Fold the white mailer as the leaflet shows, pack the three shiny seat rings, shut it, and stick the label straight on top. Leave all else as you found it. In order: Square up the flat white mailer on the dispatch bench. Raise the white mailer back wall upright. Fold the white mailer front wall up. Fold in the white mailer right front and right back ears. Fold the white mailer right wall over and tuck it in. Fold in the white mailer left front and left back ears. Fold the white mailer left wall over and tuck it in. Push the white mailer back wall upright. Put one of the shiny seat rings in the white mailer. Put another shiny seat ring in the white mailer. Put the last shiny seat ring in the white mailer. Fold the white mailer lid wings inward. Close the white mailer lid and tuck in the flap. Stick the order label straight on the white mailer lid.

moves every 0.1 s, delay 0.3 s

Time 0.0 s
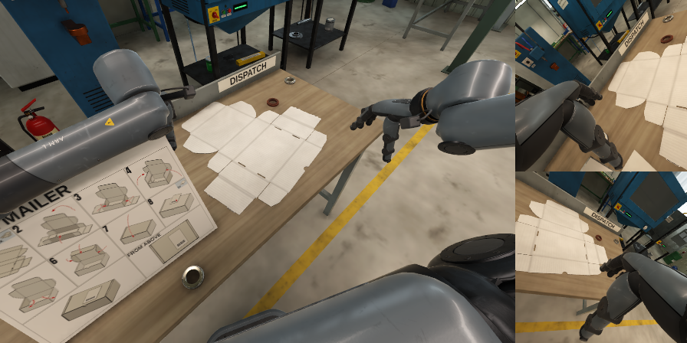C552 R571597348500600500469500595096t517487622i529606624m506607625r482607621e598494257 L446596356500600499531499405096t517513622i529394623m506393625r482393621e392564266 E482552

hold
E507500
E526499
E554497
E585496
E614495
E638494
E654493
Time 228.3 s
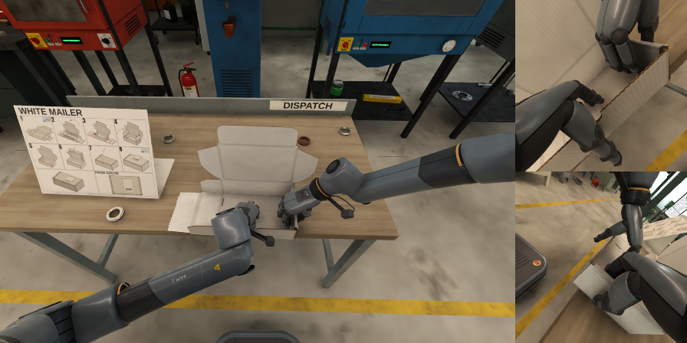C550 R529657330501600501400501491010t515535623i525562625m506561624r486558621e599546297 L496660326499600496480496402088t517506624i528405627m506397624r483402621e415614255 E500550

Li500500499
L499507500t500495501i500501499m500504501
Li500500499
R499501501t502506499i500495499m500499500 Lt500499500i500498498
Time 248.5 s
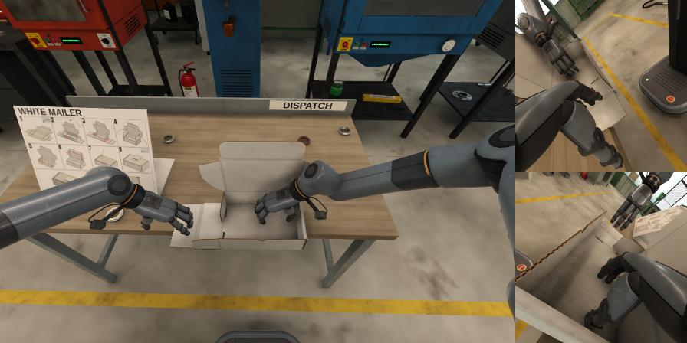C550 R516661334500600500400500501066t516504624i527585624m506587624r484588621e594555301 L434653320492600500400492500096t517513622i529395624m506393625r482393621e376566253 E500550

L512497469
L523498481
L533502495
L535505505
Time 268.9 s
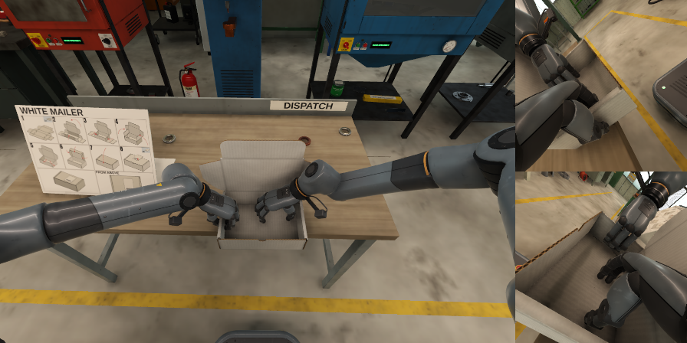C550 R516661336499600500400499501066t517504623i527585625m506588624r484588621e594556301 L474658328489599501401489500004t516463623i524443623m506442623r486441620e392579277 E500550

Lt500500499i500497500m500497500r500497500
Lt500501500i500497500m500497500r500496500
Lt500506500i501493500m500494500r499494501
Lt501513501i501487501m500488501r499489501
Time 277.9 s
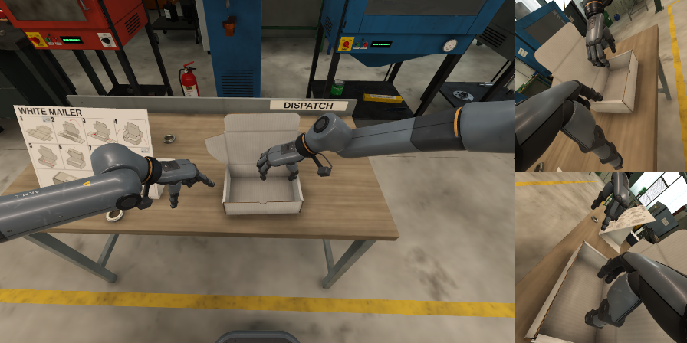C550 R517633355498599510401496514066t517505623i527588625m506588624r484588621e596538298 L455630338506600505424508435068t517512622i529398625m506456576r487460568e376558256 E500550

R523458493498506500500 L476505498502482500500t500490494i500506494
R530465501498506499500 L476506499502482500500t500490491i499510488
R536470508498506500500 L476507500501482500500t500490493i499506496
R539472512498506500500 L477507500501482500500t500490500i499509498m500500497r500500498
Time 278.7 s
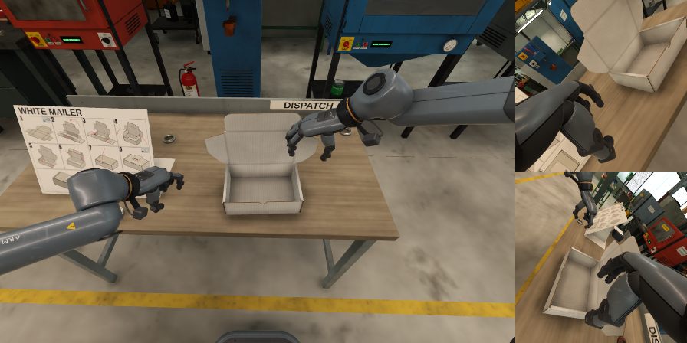C550 R537604353499600507405497531066t517505623i527588625m506588624r484588621e608520281 L436635337502599510462510408034t517488617i527419619m506456575r487460566e374561242 E500550

R541473514498506500500 L476506499501482501500t500497499i500503498m500500499r500500499
R541474513498506500500e506501491 L477506500501482500500t500507497i501494497m500500502r500500502e502510491
R541474513498506500500e505502493 L477506500501482500500t500501500i500500499m500500501r500501500e502510493
R542474513498507499500 L476506500501482500500t500495499i500505498m500500498r500500497
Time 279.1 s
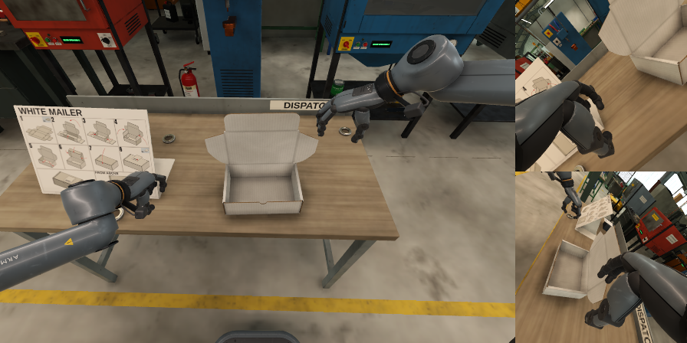C550 R555592359500600504408498540066t517505623i527588625m506588624r484588621e613519274 L426637337499599511489511401024t518482615i526425616m506456573r487460565e374566236 E500550

R530480510499505499500 L476507499501482501500t499502499i500497500m500500501r500500501
R513490504 L476507499501482501500t500503498m500500501r500500501
L476506499501482500500
R499500500500500500500 L476506499501482500500i500498500
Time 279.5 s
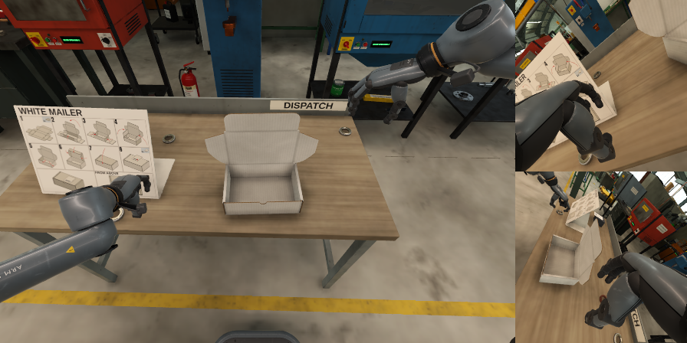C550 R575580365500600501413500549066t517505623i527588625m506588624r484588621e614519271 L414640337496599512519513403026t517483613i526425613m506456573r487460565e376572232 E500550

L476506499501482500500t500501500
L477506500501482501500e505513501
L477506500501482501500e505512503
R500500500 L477506500501482500500e505512503
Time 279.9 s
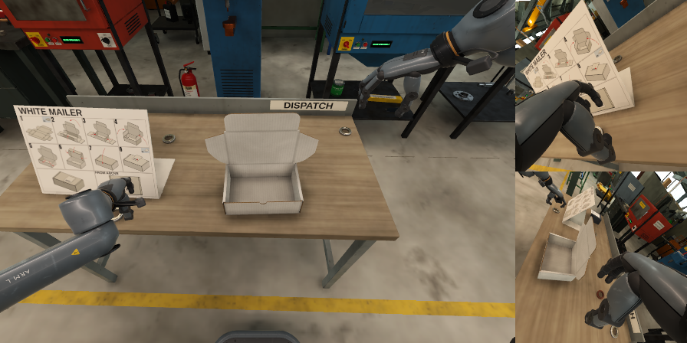C550 R576578365500600501413500550066t517505623i527588625m506588624r484588621e615519271 L405642336493599512541514410034t517488612i527419613m506456575r487460567e378577230 E500550

L476506499501482500500e506512503
L476506499501481500500e506513504
L476506500501482501500e507513506
L476506500501482501500e507513507
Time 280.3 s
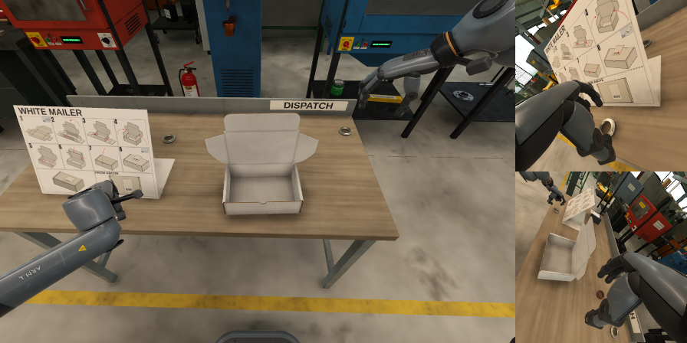C550 R576578365500600501413500550066t517505623i527588625m506588624r484588621e615519271 L394645336489599511566515427034t517488612i527419613m506456575r487460567e380583231 E500550

L483504500501486500500e505509506
L493502500
hold
hold
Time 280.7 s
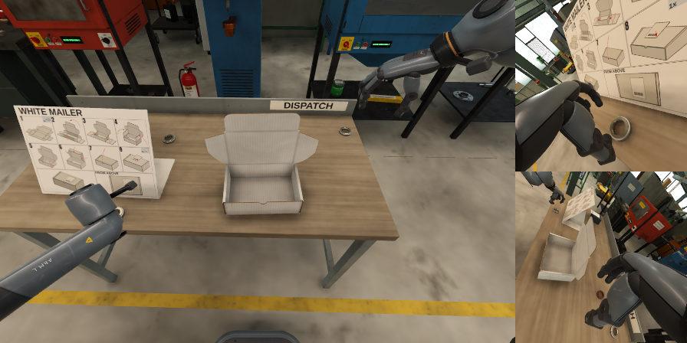C550 R576579365500600501413500550066t517505623i527588625m506588624r484588621e615519271 L384648336486599509583517447034t517488612i527419613m506456575r487460567e383588233 E500550

L504515502501500502500
L507530504502500504500
L506532503
L502525502
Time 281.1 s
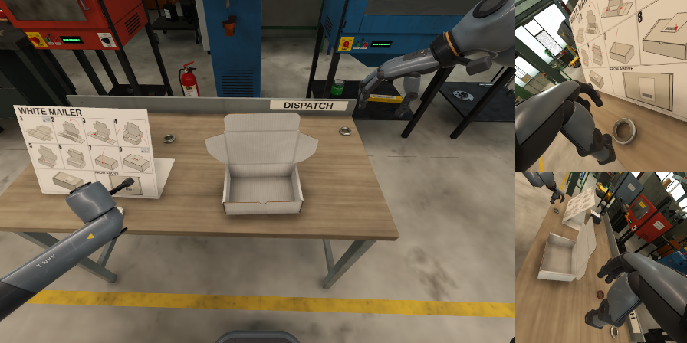C550 R576578365500600501413500550066t517505623i527588625m506588624r484588621e615519271 L383648336486599509585517450034t517488612i527419613m506456575r487460567e383588234 E500550

L500520500
L500515499
L501509499
hold
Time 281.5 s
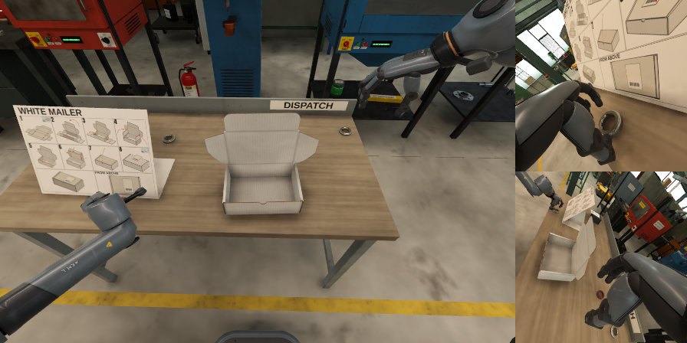C550 R576578365500600501413500550066t517505623i527588625m506588624r484588621e615519271 L384661338482598511584521450034t517488612i527419613m506456575r487460567e388595236 E500550

hold
L499503500t500502501
hold
L497502501
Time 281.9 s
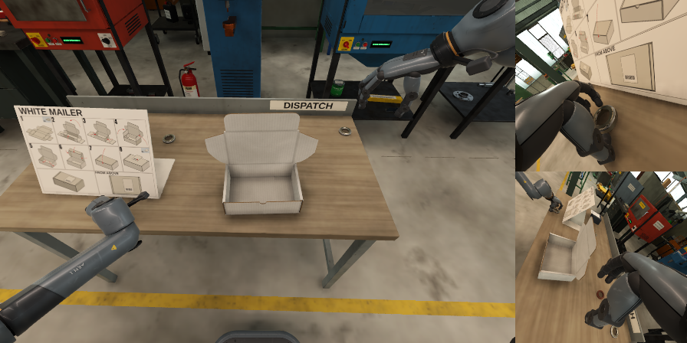C550 R576578365500600501413500550066t517505623i527588625m506588624r484588621e614519271 L385663338483598511584521450033t517487611i527419613m506456575r487460567e388596236 E500550

L494501503t501502501
L492501504e497496503
L492501504500500500500
L494503502497500495500t500501501
L496505501494500491500
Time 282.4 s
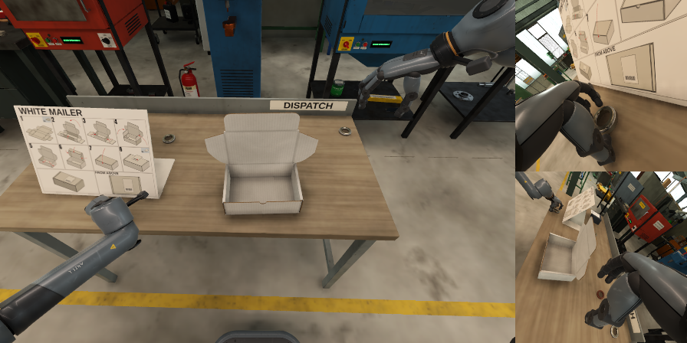C550 R576578365500600501413500550066t517505623i527588625m506588624r484588621e614519271 L383663339483598511584520450034t517489611i527419613m506456575r487460567e388596237 E500550

L497507501493500489500
L498508501493500489500
L498507500495500492500
L499505499497500496500
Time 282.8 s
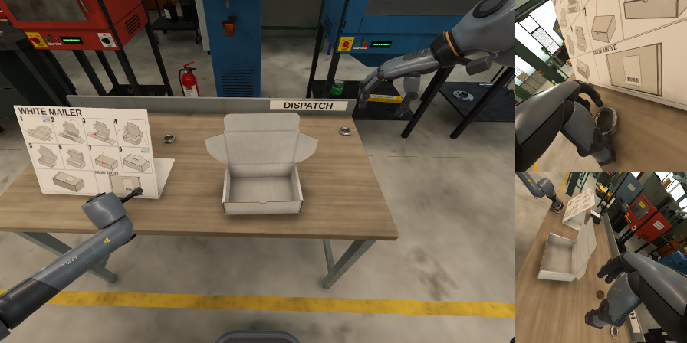C550 R576578365500600501413500550066t517505623i527588625m506588624r484588621e614519271 L382664339490599507585512449035t518489612i527419613m506456575r487460567e387594238 E500550

Lt500499500i500503496
L500505499i500505496
hold
Lt500498500i500500501
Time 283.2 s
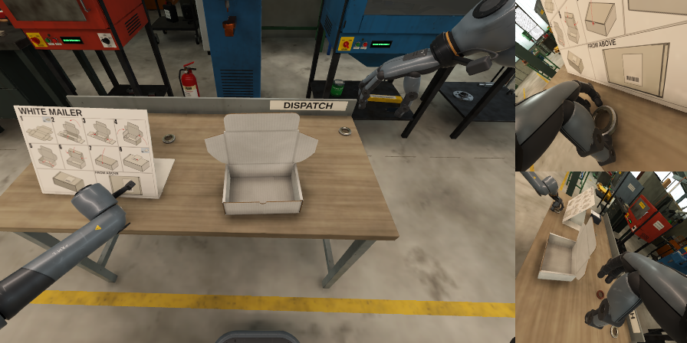C550 R576578365500600501413500550066t517505623i527588625m506588624r484588621e614519271 L382665340502600500586499448035t517489612i527419613m506456575r487460567e386593240 E500550

Lt500495500i500502501m500500498r500500499
Lt500493499i499505500m500500497r500500497
Lt500492500
Lt501492499i500506498m500500497r500500497
Lm500500497r500500497
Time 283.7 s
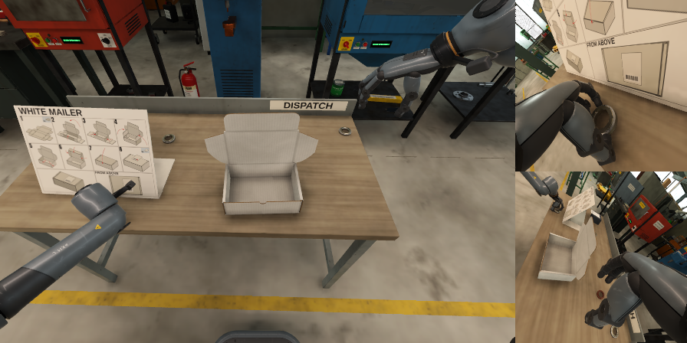C550 R576578365500600501413500550066t517505623i527588625m506588624r484588621e614519271 L382665339502600500586498448032t517488611i527422610m506456574r487460566e386593240 E500550

Lm500500497r500500497
Lm500500497r500500497
L499501499t501491499i500506498m500500497r500500497
L499497499500500501500t501488499i499509498m500500497
L499492500501500502500m500500497r500499498
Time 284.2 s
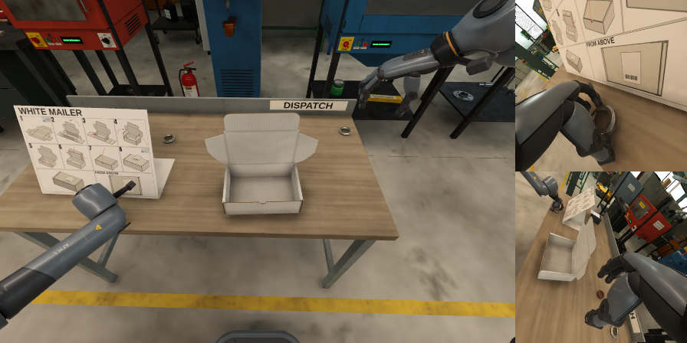C550 R576578365500600501413500550066t517505623i527588625m506588624r484588621e614519271 L382666339502600500586498448031t517487610i527423610m506456569r487460561e386593240 E500550

L499485500i499510497m500500497r500499498
L500479500t502489498
L501472500m500499498r500499499e492487498
L504468500e491485499
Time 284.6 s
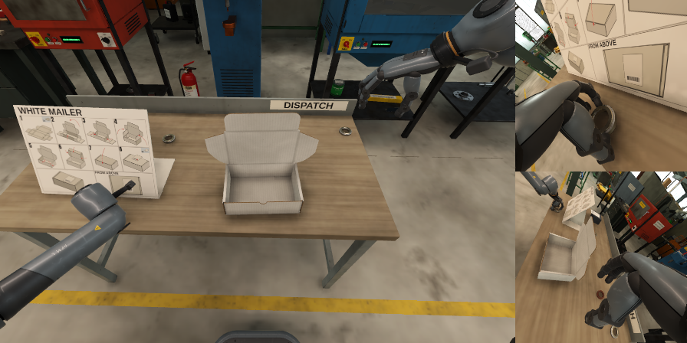C550 R576578365500600501413500550066t517505623i527588625m506588624r484588621e615519271 L382664339501600500586500449030t516486610i527423610m506456566r487459558e387593239 E500550

L522475501500505500500
L542484502500509500500r500499499
L553488503500511500500
L555489503500511500500
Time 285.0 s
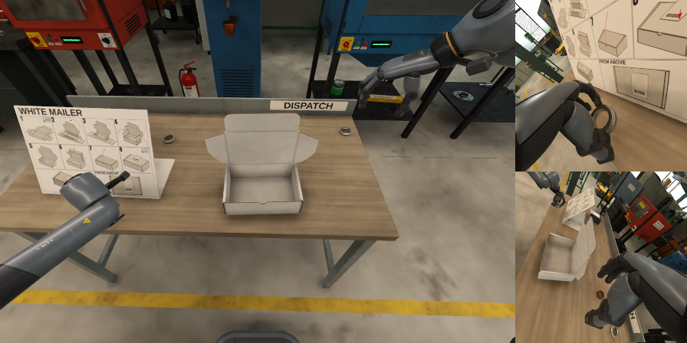C550 R576579365500600501413500550066t517505623i527588625m506588624r484588621e615519271 L384652339500600501585500448030t516486610i527423610m506455563r487458557e383588238 E500550

R501500500 L554489503500511500500e506507514
L554490503499511500500e507507516
L553489503500511500500e509509518
L554490503500511499500e512511518
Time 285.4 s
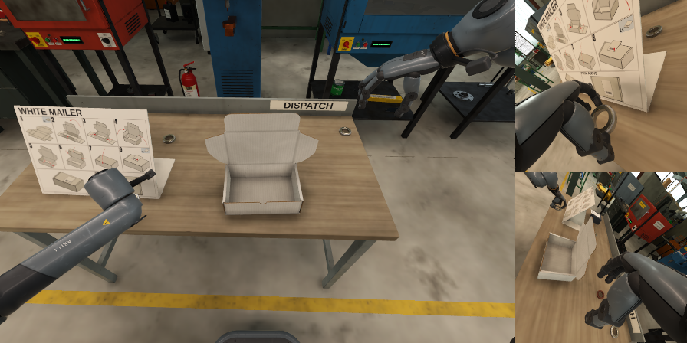C550 R576579365500600501413500550066t517505623i527588625m506588624r484588621e615519271 L406647340500600501576500435030t516486610i527423610m506455563r486457556e385591240 E500550

L554490503500511499500e514512520
L555489503500511500500e516511522
L554490502500511500500e518511523
L554490503500511499500e519510524
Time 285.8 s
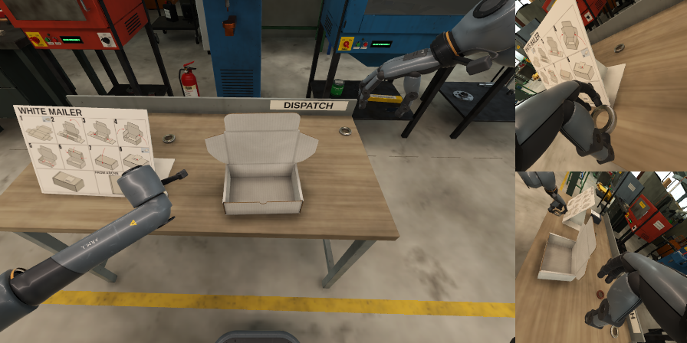C550 R576578365500600501413500550066t517505623i527588625m506588624r484588621e615519271 L429643342500600501564500423030t516486610i527423610m506455563r486457556e389595248 E500550

L554493504499512499500
L554494504500512500500
L554496504500511500500
L555497504500511499500e528506526
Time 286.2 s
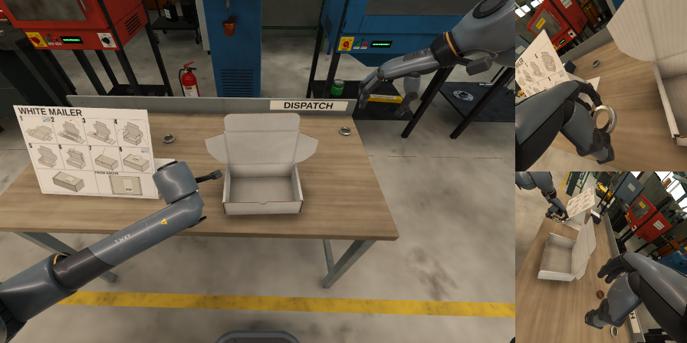C550 R576578365500600501413500550066t517505623i527588625m506588624r484588621e615519271 L455638343500600500549500413030t516486610i527423610m506455563r486457556e399600261 E500550

L554497505500511499500e528503526
L554497505500511500500e530502525
L555496504500511500500e533501523
L554496504500511499500e533500522
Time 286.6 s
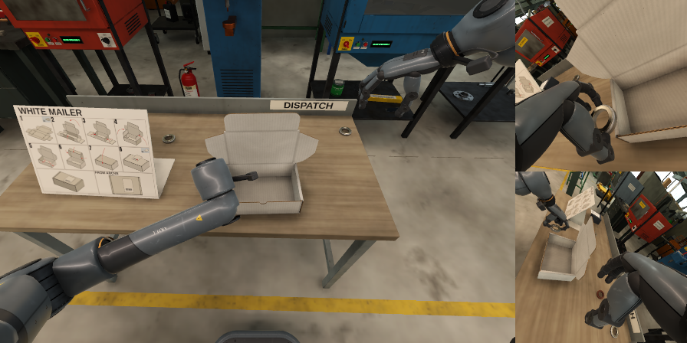C550 R576578365500600501413500550066t517505623i527588625m506588624r484588621e615519271 L475637345500600500535500406030t516486610i527423610m506455563r486457556e408603269 E500550

L554497504500511499500e534498521
L554497504500511499500e535496520
L555496505500511499500e536493518
L551496505500511500500
